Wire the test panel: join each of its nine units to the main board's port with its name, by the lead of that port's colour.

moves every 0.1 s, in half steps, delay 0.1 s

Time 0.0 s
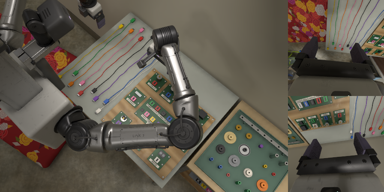C570 R520725369500600500427500569094e535692290 L446732429500600500573500432094e374700466

hold
R501502503500498500500 L501502498
R501504503499494502500 L501504494499500502500
R503508506496488503500 L502508488496500503500
R503512511494480503500 L503512481495500506500
R505518516493472505500 L504516475492500507500
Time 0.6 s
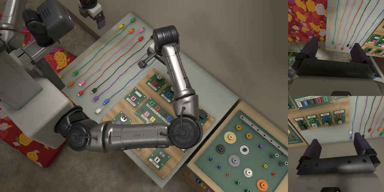C570 R521726370499600499424500565094e536693291 L446733428499600499573500432094e375700465

R506522519490466506500 L504520471491500509500
R507526522489464508500 L504522466491500509500
R507526522487462507500 L505522464490500511500
R507526522488462505500 L505520464488500510500
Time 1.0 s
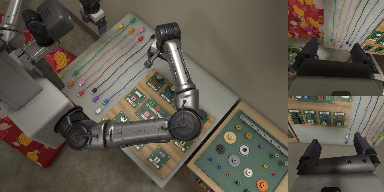C570 R522731374495599491410500544094e537696299 L447737421492599492573500432094e381702465

R507526522487462502460 L502520465488500510460
R506526523487464502460e497504541 L502520465491502509460
R506524523487462502460e496502543 L503522463491500509460
R506524523487462502500e492494541 L504522462488500510500
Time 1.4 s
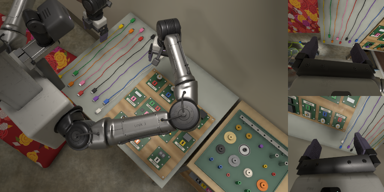C570 R523735378496598482402500522094e537697306 L448741415486598486573500431094e385704464

R508526524486462502460e489486544 L503520463488500510460
R508526524487462500460e487488543 L503520463490500511460
R508524524488462498460e484484544 L503520463491500509460
R508524524488464498465e485488542 L504522462491500509461
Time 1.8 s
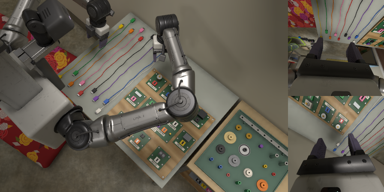C570 R525741384502596471400500491056e534695317 L449746406479595478573500431059e392708463

R509522525488462496500e486492544 L504520462489500508500
R509526525488462496500e484492544 L505520464488500510500
R509526525487462495500e480486543 L503520463490500511500
R509524525488462494500e481490542 L503520463490500511500
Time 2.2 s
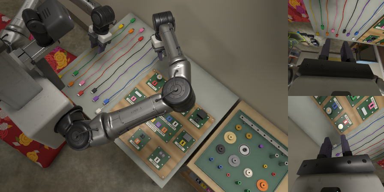C570 R526746388511593465405500468025e531693324 L449750400473592472573500431028e397711462

R509524525489462494500e485500537 L503522463488500510500
R509524525490462493500 L505522464489500508500
R508524527490462493500 L505520464491500509500
R509524525489464490500 L503518463491500509500
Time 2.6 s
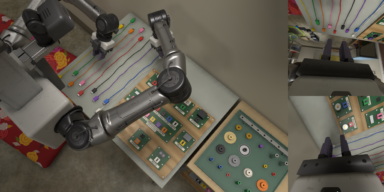C570 R528750393525589462417500444025e528693332 L450754392467588465573500431025e402716460

R509524525489464490500 L502520465490500511500
R509524525491462491500 L504520466488500510500
R508524527494462490500 L504520466488500510500
R509524525492462489500 L504520466491500509500
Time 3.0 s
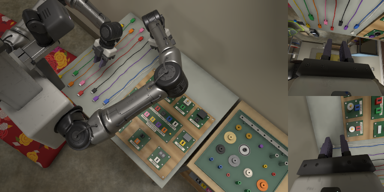C570 R530755399541584465435500424025e526695337 L451758385461583459572500431025e408720457

R508524527493462487500e489502521 L504520466491500509500
R508524527495462488500e494510515 L504520466490500511500
R508524529495462488500e498516512 L504518466490500511500
R508526527495462488500e499514511 L503518463489500508500
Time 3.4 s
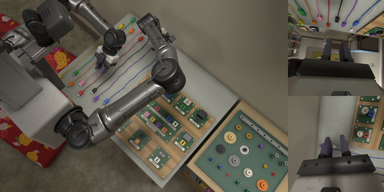C570 R532761405557578475461500408025e524698342 L452763377455576453572501431025e414727454

R508524529498462487500 L503518463489500508500
R508524529498462487500 L504520466490500511500
R508524529498462486500 L504520466490500511500
R507524531500462487500 L503520463491500509500
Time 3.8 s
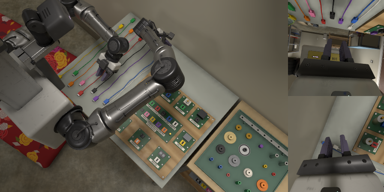C570 R534765410567573488483500401025e524699344 L453766371450570448572500431025e417732451

R507524531500462487500 L503522463491500509500
R506524532500462487500 L505522464488500510500
R506524532502462488500 L505522464488500510500
R506524532504462488500e514530491 L505520464491500509500
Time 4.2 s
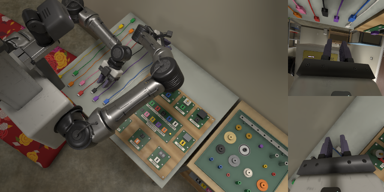C570 R535771417575565510514499401025e524702345 L454771362445561443572500431025e422740446

R507524531504462488500e515532488 L504520466491500509500
R506526528505462487500e514526487 L506522467491500509500
R504524527506462488500e518536482 L504524471490500511500
R503524524506462488500e522540475 L503524472490500511500
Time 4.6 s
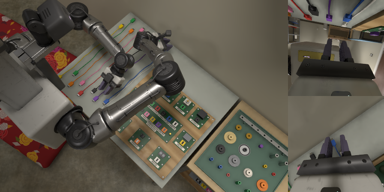C570 R536775423576559529536500407025e526706344 L455775356442555440572500431025e424745442

R503524520506462488500 L503524477488500510500
R501522516507464490500e516530479 L503522481491500509500
R501520512506470492500e516526474 L501520489492500507500
R502516505505476494500e514522478 L501516494495500504500e502512492
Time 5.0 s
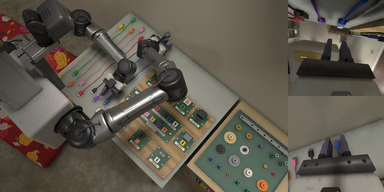C570 R537781427568550553561500421025e530715338 L455780351438545436572501431025e426753438

R501510503505484496500 L501510498496500503500e503504495
R500502500
R500504500500498500500
L500500500
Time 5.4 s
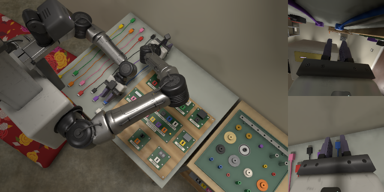C570 R537783428564547561569500427025e532716336 L455782351437542435572500431025e426754437

hold
hold
R502506501503506499500 L500506500499502502500
R501516503505516496500 L499518502499504502500
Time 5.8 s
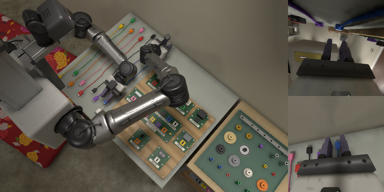C570 R537783428564547560569500427025e532716336 L456782350437543435572500431025e426754437

R501526503505520494500 L497526501500504500500
R501528503505520494500 L497530501
R502526501505514496500 L499528502500502500500
R500520500 L502524501
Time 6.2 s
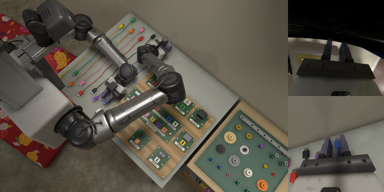C570 R537788428573542553559500419025e529722340 L455787351435542436570500429025e426756436

R500512500 L503514499
hold
R500502500
R500500500500500500475 L499502502500500500476
hold
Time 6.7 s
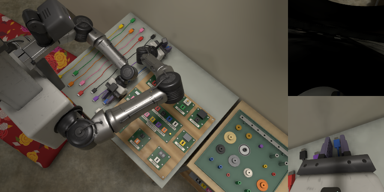C570 R537790428574542552558501418025e529724342 L455789351435542437570500428025e426758435

R500500500
hold
hold
hold
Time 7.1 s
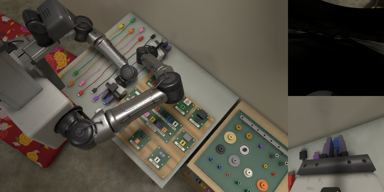C570 R537790428574542552557501418017e529724342 L455789351435542437570500428018e426758435

hold
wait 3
R500494500498502504500 L500496500504502497500
R499486497496506507500 L499490502505506496500
R502472492494510511500 L503478504509512491500
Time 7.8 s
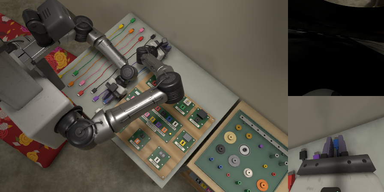C570 R537789428574543551557501418017e529723342 L455789351435543438569500428017e427757435

R502460483492516516500 L508466506514518487500
R503448468488520523500 L518456509518524482500
R503444456488522528500 L526450516520526479500
R504444445488524528500 L533448519519528476500
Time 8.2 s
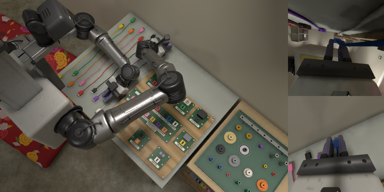C570 R537781424573556540547502412017e531715337 L458782353432555452559502419017e433746432

R502450440490524528500e514454456 L535452520517528475500
R501456437491524529500e514456451 L537458519517528475500
R501460437493524530500e515470449 L540460519516528474500
R501468437493524530500e515482449 L544464516514530473500
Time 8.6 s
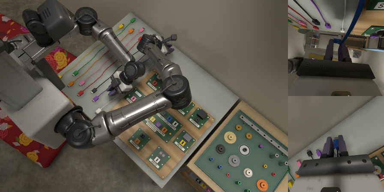C570 R538771412565572524531504405017e534707327 L465772357436572473542503409017e439732428

R501474437493524530500e514484447 L545468517514530473500
R500478439496522529500 L546472515512528472500
R499482441498522530500 L549476514510528472500e512436477
R497486440499522531500 L550480512509528471500e510426476
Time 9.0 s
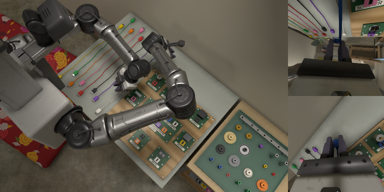C570 R538765399551585512514505401017e537705316 L474766360448585492524505403017e443721423

R497486440500524530500 L553480514508530472500e508438477
R498488438500522530500 L553482514506530471500
R498492438502522530500 L555486515504528471500
R497490437505522530500 L555486515502528470500
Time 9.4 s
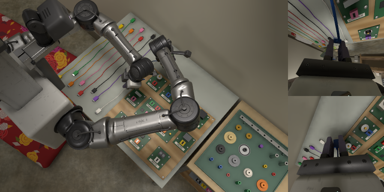C570 R537763388536593506499507400017e538705307 L484763362463593504507507400017e444713419

R497488437506522528500 L557488516502530470500
R498488436506522528500 L558488519501530469500
R498486436508522529500 L558488519500528470500
R495486436508520527500 L558488519497528471500
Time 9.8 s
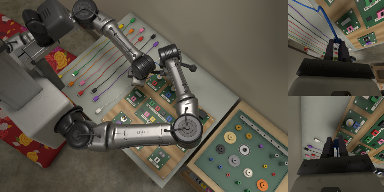C570 R537760375517598506482509402017e540707292 L495760366485598511487509401017e444710418

R495484436510520528500 L557486516497530471500
R498484436510520528500 L555486515495530470500
R499484436511520526500 L553486514492528471500
R498484438512520524500 L553486514491528470500
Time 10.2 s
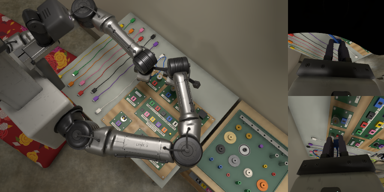C570 R536757360496599513464511407017e537712271 L509757370510599508467511406017e443709421

R499484441514520525500 L552486513490530472500
R498486443517520524500 L550486512490530472500
R500488444517518524500 L550488512489528474500
R502490449514516521500 L545490510490526477500
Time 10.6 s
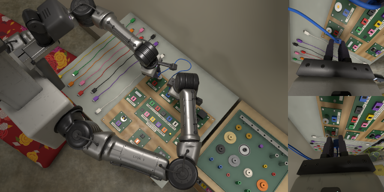C570 R536754350484596523451512414017e533715258 L518754372528596499452512413017e441712424

R502492458512514515500 L537492510490522481500
R501494469510510512500 L528494508491516486500
R499498479505506507500 L517496507496510491500
L508500502
